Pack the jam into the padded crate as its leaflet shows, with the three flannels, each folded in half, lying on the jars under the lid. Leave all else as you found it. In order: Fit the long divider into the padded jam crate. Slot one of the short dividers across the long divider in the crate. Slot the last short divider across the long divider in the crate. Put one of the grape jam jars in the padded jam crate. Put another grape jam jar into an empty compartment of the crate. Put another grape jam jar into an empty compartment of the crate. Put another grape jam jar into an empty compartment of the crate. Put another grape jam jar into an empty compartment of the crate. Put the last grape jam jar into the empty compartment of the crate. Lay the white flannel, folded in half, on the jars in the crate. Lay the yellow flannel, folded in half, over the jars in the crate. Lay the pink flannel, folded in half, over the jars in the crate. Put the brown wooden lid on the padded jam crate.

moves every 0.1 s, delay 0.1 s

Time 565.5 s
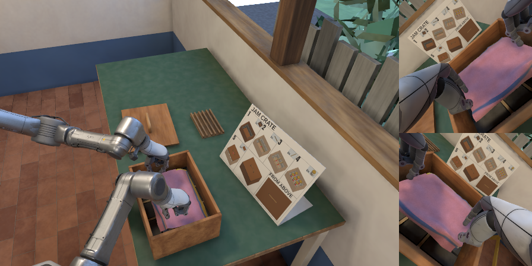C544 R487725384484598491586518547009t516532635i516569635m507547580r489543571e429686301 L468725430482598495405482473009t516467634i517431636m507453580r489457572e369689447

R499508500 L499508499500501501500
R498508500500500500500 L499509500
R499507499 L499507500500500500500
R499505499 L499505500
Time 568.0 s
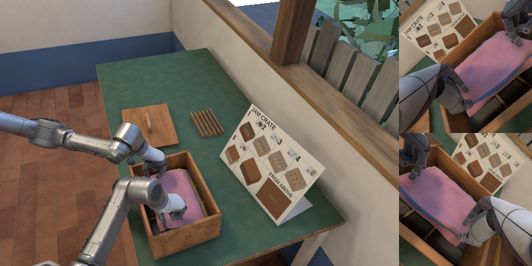C544 R483730382483598491586520547009t516532635i516569635m507547580r489543571e426689299 L465731429481598495405480474009t516467634i517431636m507453580r489457572e366692446

R498499500
L499499500
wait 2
R501499500 L500499501
R502500501 L502500501
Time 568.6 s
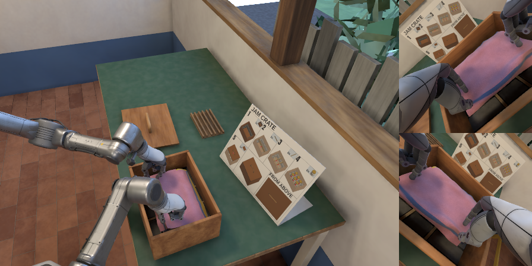C544 R483730383483598490586520547009t516532635i516569635m507547580r489543571e426689299 L465731429481598495405480474009t516467634i517431636m507453580r489457572e366692446

R502500501 L503500501
R502500501 L502500501
R502500501 L501500501
R502500501 L501500501
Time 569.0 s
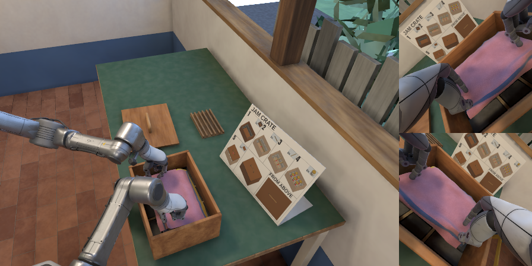C544 R485731383483598490586520547009t516532635i516569635m507547580r489543571e426689300 L466731429481598495405480474009t516467634i517431636m507453580r489457572e367692446

R501501500 L501501500
R500502500 L500502500
hold
hold
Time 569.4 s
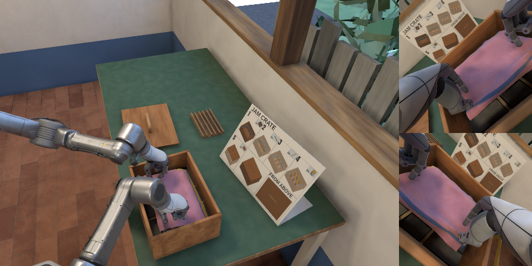C544 R485732383483598490586520547009t516532635i516569635m507547580r489543571e426689301 L467732429481598495405480474009t516467634i517431635m507453580r489457572e367691445

hold
hold
Li499500500
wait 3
R497499499 L497500499
R495499498 L495500498
R494499497 L494499497
R494499497 L494499497
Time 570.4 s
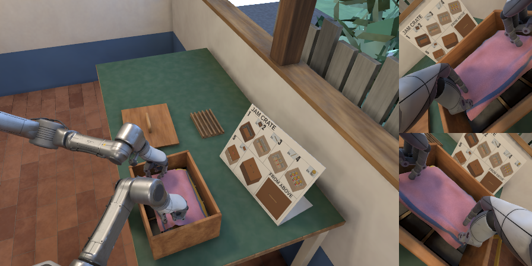C544 R484732383483598490586520547009t516532635i516569635m507547580r489543571e426689300 L466732429481598495405480474009t516467634i516431635m507453580r489457572e366692446

R494499498 L494499497
R494499498 L494500498i500501500
L496500499
hold
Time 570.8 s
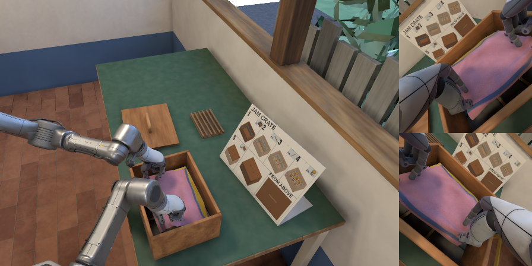C544 R482732382483598491586520547009t516532635i516569635m507547580r489543571e425690299 L464732428481598495405480474009t516467634i516431636m507453580r489457572e365693446

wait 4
L499500499
Ri500499500
hold
Li500499500
hold
hold
L499499500i499499500
hold
hold
hold
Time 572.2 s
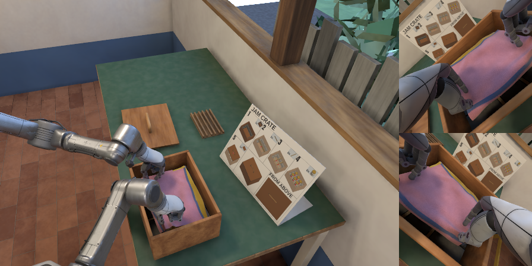C544 R482732382483598490586520547009t516532635i516569635m507547580r489543571e425690299 L464732428481598495405480474009t516467634i516431635m507453580r489457572e365693446

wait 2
Li499498500
hold
Ri499500500
hold
R498499499 L498499499
R496499498 L496499499i499499501
R495499498 L495499498
R495499498 L495499498
R495499498i500499500 L495499498
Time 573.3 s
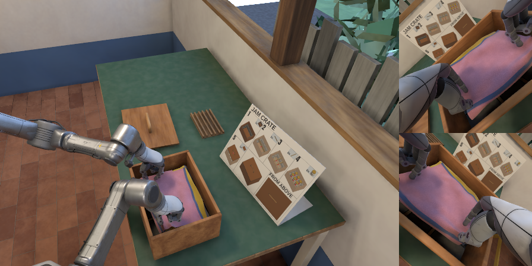C544 R481732382483598490586520547009t516532635i516569636m507547580r489543571e424691298 L463732428481598495405480474009t516467634i516430636m507453580r489457572e364694446

R495499498 L495500498
R496499499 L496500498
Li500501499
hold
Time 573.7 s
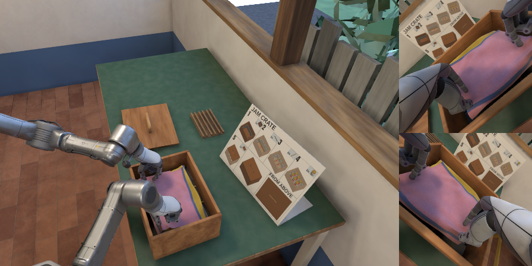C544 R480732381483598490586520547009t516532635i516568636m507547580r489543571e424692297 L461732427481598495405480474009t516467634i516430636m507453580r489457572e363695446

hold
Ri500500499
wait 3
Ri500501501
L499499500
R500500500 L501499501
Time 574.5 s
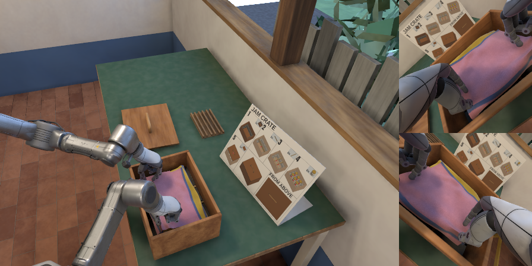C544 R479732381483598490586520547009t516532635i517568635m507547580r489543571e424692297 L461732427481598495405480474009t516467634i516432635m507453580r489457572e363695446

R502500501 L503499502
R503499501 L504499502i499499501
R503499501 L504500502
R502499501 L504500501
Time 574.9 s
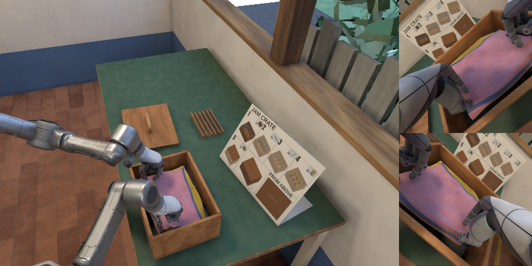C544 R480732381483598490586520547009t516532635i517568636m507547580r489543571e424691298 L462732428481598495405480474008t516467634i516432635m507453580r489457572e364694446

R502499501 L503500501
R503499501 L503500502
R503500501i499501500 L503500502
R502500501 L504500502i499498500
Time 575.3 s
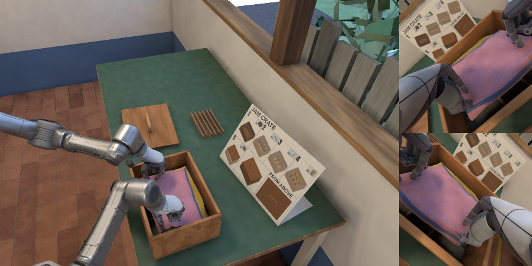C544 R482732382483598490586520547009t516532635i517568636m507547580r489543571e425690299 L464732428481598495405480474008t516467634i516432636m507453580r489457572e365693445

R502499501 L504500502
R502499501 L503500502i499497500
R502499500 L502500501
L501499500i499496500
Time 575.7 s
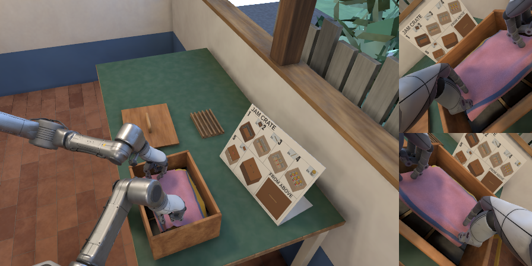C544 R483732383482598490586520547009t516532635i516569635m507547580r489543571e425690300 L466732429481598495405480474008t516467634i516433635m507453580r489457572e367692445

hold
hold
hold
R499493500e505494500 L499498500i499498501
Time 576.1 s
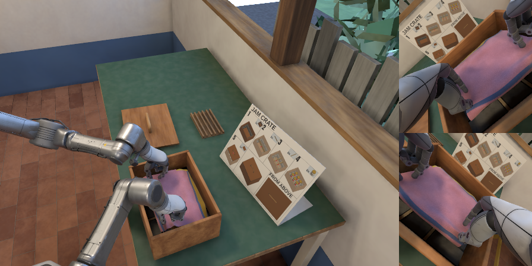C544 R484732383483598490586520547009t516532635i516569635m507547580r489543571e425690300 L467732429481598495405480474009t516467634i516431635m507453580r489457572e367692445

R499485500 L500496500
R499475500 L501493499
R498470499 L502491497
R498468495501501499500 L504491496500499500500i500502500
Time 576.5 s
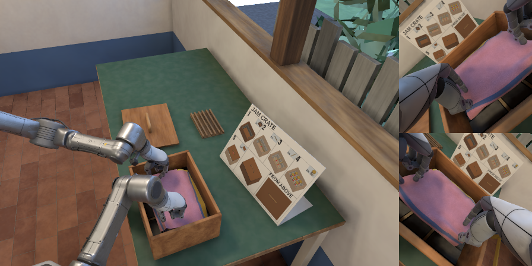C544 R484727383483598491586520547009t516532635i516569636m507547580r489543571e427688299 L467731429481598495405480474010t516467634i516429636m507453580r489457572e367691445

R498470491502503496500 L506493494
R499473485503504494500 L507495493500499500500
R499478481504505492500 L507497493500498500500i500501499
R499481479504506491500 L507498493
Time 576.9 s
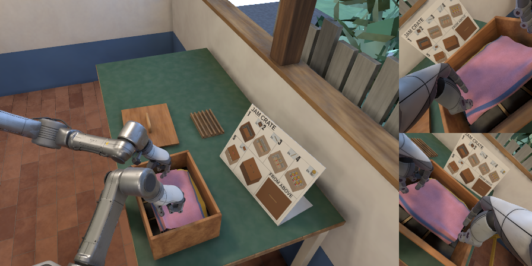C544 R483714379488599494588514545009t516532635i516569636m507547580r489543571e428686295 L470728427481598494406480473009t516467634i516431636m507453580r489457572e371690443

R498482479504506491500 L507498493500499499500
R496484474503504493500 L507499493500499499500
R494488470502502494500 L506499493500498500500
R493490467502501495500 L506499493
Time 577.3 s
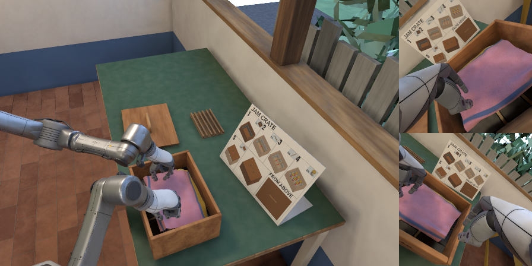C544 R483707370500600500592500538009t516532635i516569636m507547580r489543571e425689285 L473728424481598494406480471008t516467634i516432635m507453580r489457572e374688440

R492491467502500496500 L507499493500499500500
R491491468501500496500e490499468 L507500493500499499500e509493498
R491492470501500496500 L505502494e508492501
R492493473501500497500 L504503496e507492502
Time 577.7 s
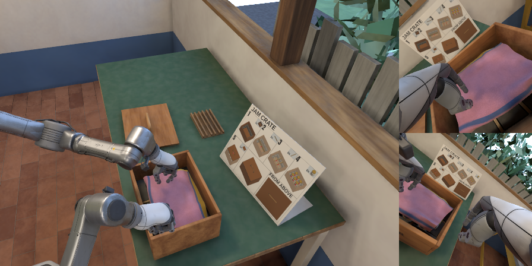C544 R481703356508600503592492537009t516532635i516569636m507547580r489543571e420691271 L477728421481598493407480469008t516467634i516432635m507453580r489457572e377686438

R493494476501500498500 L503503497e507493501
R494494480501500498500 L503502497500499500500e506495499
R495495484501500498500 L501503497
R496496488500500498500 L501502498
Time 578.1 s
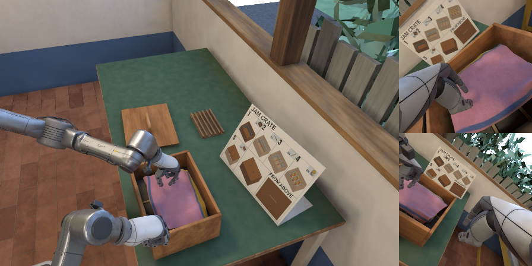C544 R478700346512599505592487537009t516532635i516569636m507547580r489543571e415690261 L479730419481598494407480469008t516467634i516432635m507453580r489457572e379684439

R497497491
L499499500
R498499499
hold
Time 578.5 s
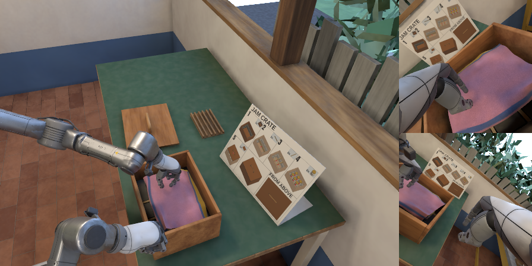C544 R477699342514599506592485537009t516532635i516569636m507547580r489543571e413690257 L479731419481598494407480468008t516467634i516432635m507453580r489457572e380684438

hold
hold
hold
L499499501
hold
R499499501
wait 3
L498500501
L498502501
L498504501
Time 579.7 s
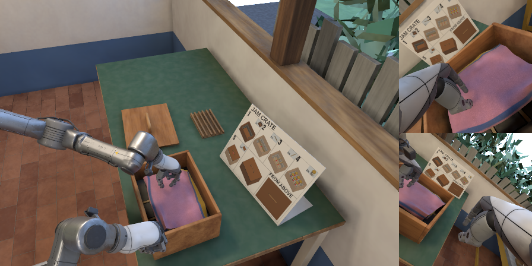C544 R477699342513599505592486537009t516532635i516569636m507547580r489543571e413690257 L479731419481598494407480468008t516467634i516432635m507453580r489457572e380684438

L499504500
L499504500
L499503500
hold
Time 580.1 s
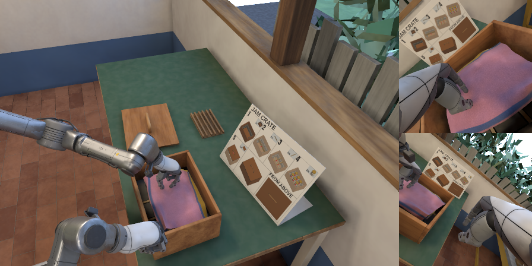C544 R477699342513599505592486537009t516532635i516569636m507547580r489543571e413690257 L479733419481598494407480468008t516467634i516432635m507453580r489457572e379685438

L498500501
Li500499501
hold
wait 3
L497499499
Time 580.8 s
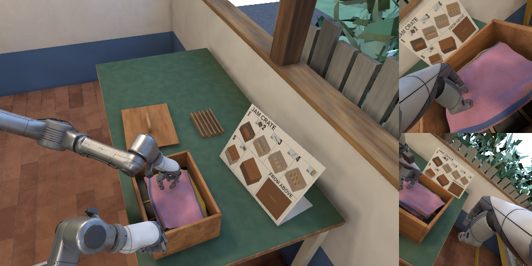C544 R477699342513599505592486537009t516532635i516569636m507547580r489543571e413690257 L479733419481598494407480468008t516467634i517432636m507453580r489457572e379685438

L496499499i499499500
L495500499
L494500499
L494499499
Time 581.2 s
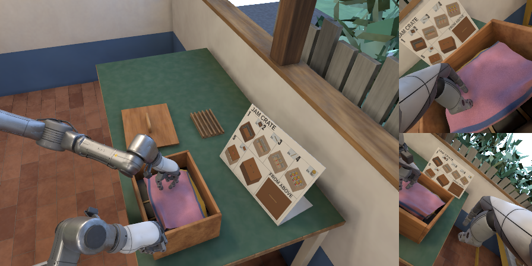C544 R477699342513599505592486537009t516532635i516569636m507547580r489543571e413690257 L478733418481598494407480468009t516467634i516431636m507453580r489457572e378685438

L495499499
L495499499i500500499
L495499499
L497499499
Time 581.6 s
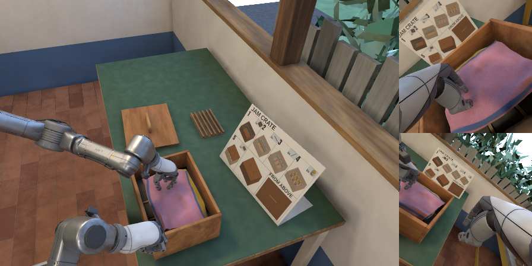C544 R477699342513599505592486537009t516532635i516569636m507547580r489543571e413690257 L476733418481598494407480468009t516467634i516431635m507453580r489457572e377687438

hold
Lt500499500i500499500
Lt500495499i500504499m500500498r500499499
Lt501490497i501508498m500500496r500500497
Lt500491497r500500497
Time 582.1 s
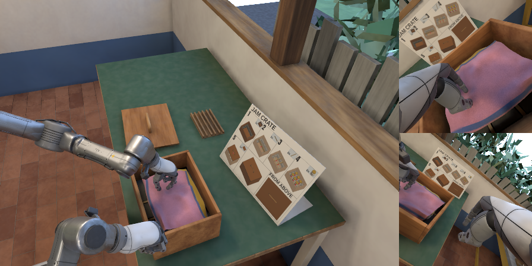C544 R477699342513599505592486537009t516532635i516569636m507547580r489543571e413690257 L476733417481598494407480468006t516465634i517433634m507453579r489457571e377687438

Lt500495499m500500497r500500497
Lt499500500i500500501m500500497r500500497
Lt499502501i500498501m500500497r500500497
Lt499502501m500500497r500500497
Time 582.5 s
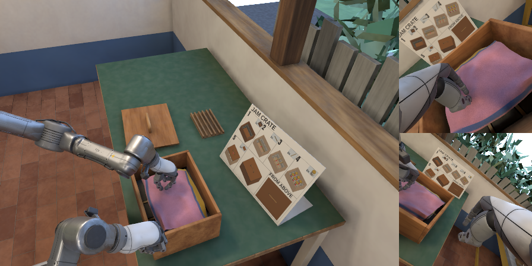C544 R477699342513599505592486537009t516532635i516569636m507547580r489543571e413690257 L476733417481598494407480468000t517458632i517438634m507453575r489457567e377687438

Lt499502501r500499498
L498499500t499503501i499497501r500499500
L496499500m500500502r500499502
L495499499i499497501m500500503
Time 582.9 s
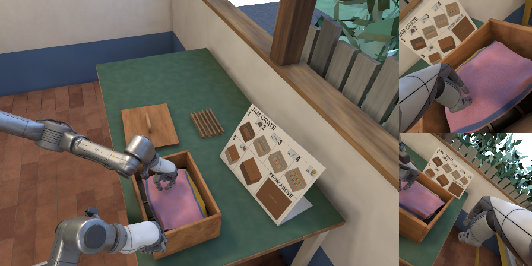C544 R477699342513599505592486537009t516532635i516569636m507547580r489543571e413690257 L476733417481598494407480468001t517461633i517436634m507453573r489456565e377687438

L495499499m500500503r500500503
L495500499t499504501i499498501m500500502r500501505
L495500499t499505501i499497501m500500502
L496499499m500500502
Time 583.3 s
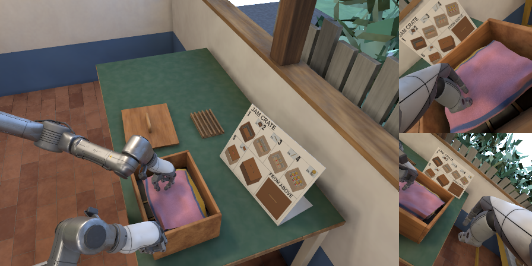C544 R477699342513599505592486537009t516532635i516569636m507547580r489543571e413690257 L474733417481598494407480468005t516464634i516432636m507453576r489456570e376688438

Li500499500m500500502
Li500500499m499500502
Lm499500502
L499498500m500500502
L498495500
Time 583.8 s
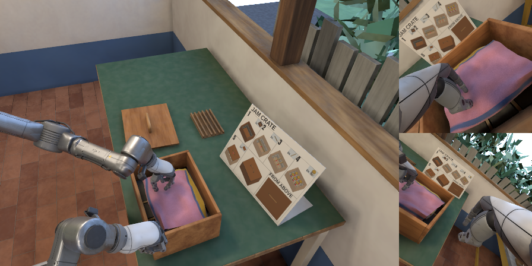C544 R477699342513599505592486537009t516532635i516569636m507547580r489543571e413690257 L474733417481598494407480468009t516467635i516431635m506453579r489456571e375688439

L496493500
L495492500i500501500
L496491500
L497492499
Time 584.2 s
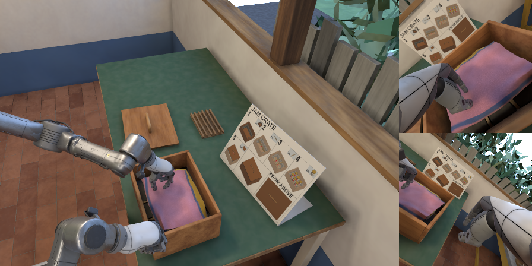C544 R477699342513599505592486537009t516532635i516569636m507547580r489543571e413690257 L473731416481598494407480468009t516467635i516431635m507453580r489456571e375688439

L497493500500501500500
hold
hold
hold
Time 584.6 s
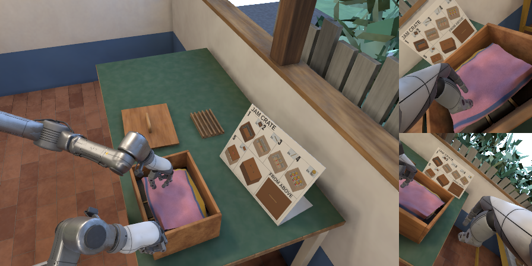C544 R477699342513599505592486537009t516532635i516569636m507547580r489543571e413690257 L472729416481598494407480469009t516467635i516431635m507453580r489456571e375688440

L497493501501500498500t500503499i500497500
L494486502501500496500t499507499i500493500
L490479504502500494500t499509500i500491500
L487476507502500493500t499507500
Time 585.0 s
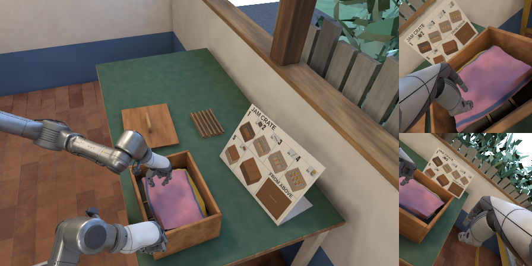C544 R477699342513599505592486537009t516532635i516569636m507547580r489543571e413690257 L471725417485599495406484469015t515472634i517427635m507453580r489456571e373689441

L484476508502500493500
L484477510502500494500
L484480510502500496500
L485483510502500497500
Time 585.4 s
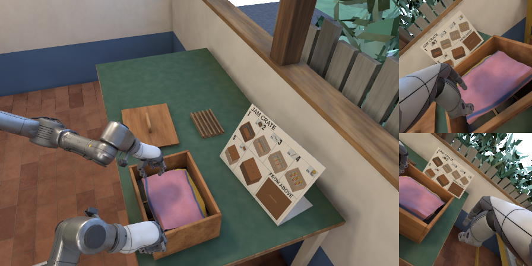C544 R477699342513599505592486537009t516532635i516569636m507547580r489543571e413690257 L466715421495600498405495468023t514477634i517422635m507453580r489456571e367691446

L486487508501500497500
L488490507501500497500
L491492505
L494495504
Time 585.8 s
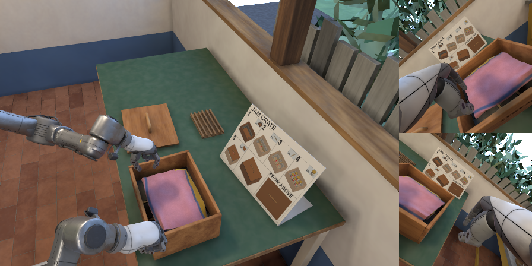C544 R477699342513599505592486537009t516532635i516569636m507547580r489543571e413690257 L461710424500600500405500468023t514477634i517422635m507453580r489456571e362692450

L497497502500500500500
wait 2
Lt500501501i500498501m500500501
Lt498508502i501489502m499499512r500501505
Lt497520502i503480502m498490534r499498528
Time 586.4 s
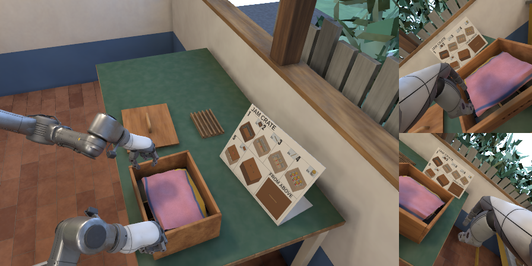C544 R477699342513599505592486537009t516532635i516569636m507547580r489543571e413690257 L460709425500600500405500468024t514477634i517421635m507453580r489456571e361692451

Lt496527499i505476500m497462549r498477552
Lt496525497i506480498m500439540r497438553
Lt498515497i506486497m501446520r500439531
Lm502471504r502455507
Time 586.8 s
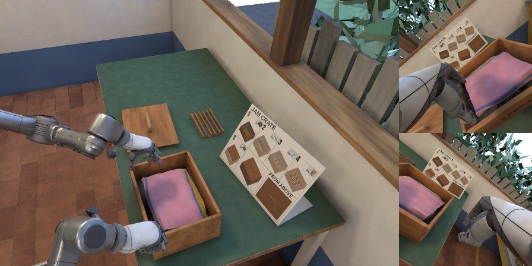C544 R477699342513599505592486537009t516532635i516569636m507547580r489543571e413690257 L460709425500600500405500468080t510503635i521396637m504419632r487434625e361692451

Lm501489500r502481498
hold
L498499503t501494501i500506501m500504500r500504499
L496498510t501491501i500510501m500509500r500510500e497497508
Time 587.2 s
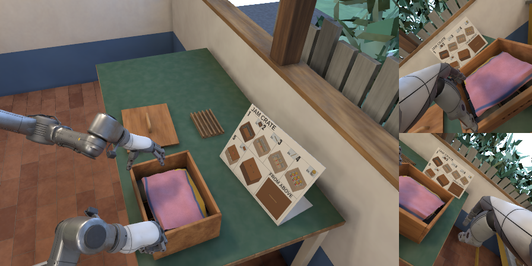C544 R477699342513599505592486537009t516532635i516569636m507547580r489543571e413690257 L460709425500600500405500468104t509510633i525388635m506388636r489388631e361692451

L494497518t502489501i500512501m500511500r500512500e493495513
L493496527t502490500i500511500m500511500r500511500e490495516
L491495534t502490500i500511500m500511500r500510500e487495519
L489495541t502491500i500511500m500511500r500511500e484493522
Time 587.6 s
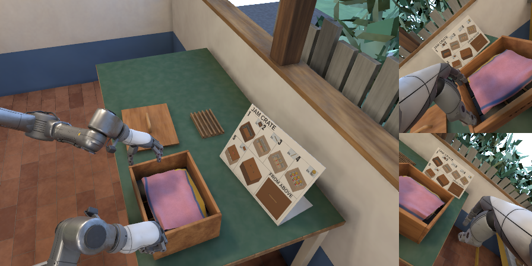C544 R477699342513599505592486537009t516532635i516569636m507547580r489543571e413690257 L459709431500600500405500468081t511498634i525401636m506399636r489401631e359691456

L489495545500501500500t502490500i500511500m500511500r500511500
L489496546t502490500i500504500m500505500r500505500
L489497546t500497500i500504500m500505500r500505500
L490499546t500497500m500504500
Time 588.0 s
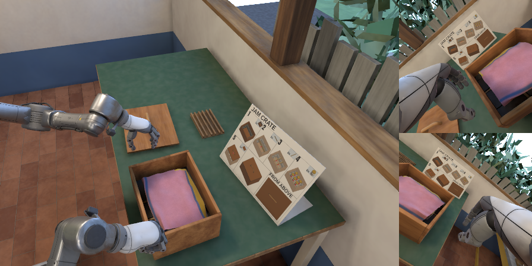C544 R477699342513599505592486537009t516532635i516569636m507547580r489543571e413690257 L455707450500600500405500469056t513486634i525414636m506412636r489413631e351687465

L491503545m500501500r500502500
L492505545500501499500t501489499i499507499m500503499
L493508546t500499500i500501500m500501500
L493510546
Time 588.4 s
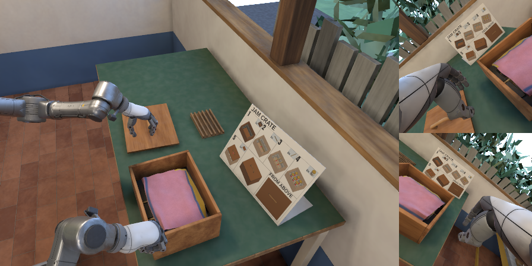C544 R477699342513599505592486537009t516532635i516569636m507547580r489543571e413690257 L452708469500600500405500470049t513482634i525417636m506415635r489416631e344684473

L494511545500500500500t499504500
L494510544
L494510544
L494511544501501499500
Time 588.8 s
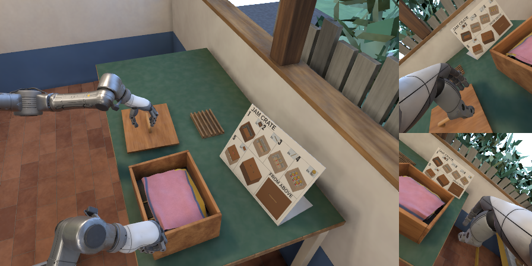C544 R477699342513599505592486537009t516532635i516569636m507547580r489543571e413690257 L450713489500600499404499471049t513482634i525417636m506416636r489416631e339680478

L494510544
L494510544
L494510543500500500500
L494511542
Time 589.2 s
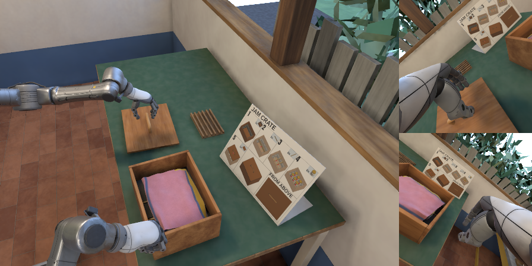C544 R477699342513599505592486537009t516532635i516569636m507547580r489543571e413690257 L448718508500600500404500472050t513482634i525417636m506416636r489416631e338676481

L495512538501501499500
L495515533
L495518526
L496521520
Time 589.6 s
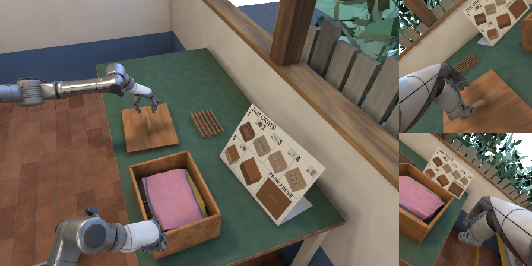C544 R477699342513599505592486537009t516532635i516569636m507547580r489543571e413690257 L446724524500600499404500473050t513482634i525417636m506416636r489416631e341672483

L497521514
L498519510
L498518506
L499515503
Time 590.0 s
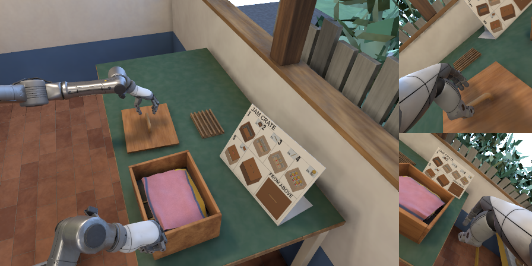C544 R477699342513599505592486537009t516532635i516569636m507547580r489543571e413690257 L445733532500600500404500473050t513482634i525417636m506416636r489416631e346672482

L499510501
L499506501
L499503500
hold
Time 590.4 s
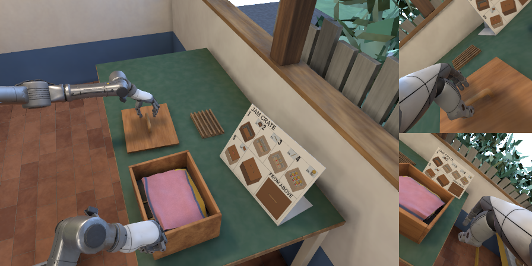C544 R477699342513599505592486537009t516532635i516569636m507547580r489543571e413690257 L445739533500600500404500473050t513482634i525417636m506416636r489416631e349673480

hold
hold
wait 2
L499498497
hold
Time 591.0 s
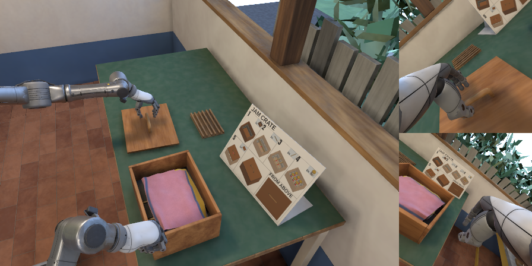C544 R477699342513599505592486537009t516532635i516569636m507547580r489543571e413690257 L445739533500600500404500473050t513482634i525417636m506416636r489416631e349673480

hold
hold
L499504499
L499509499
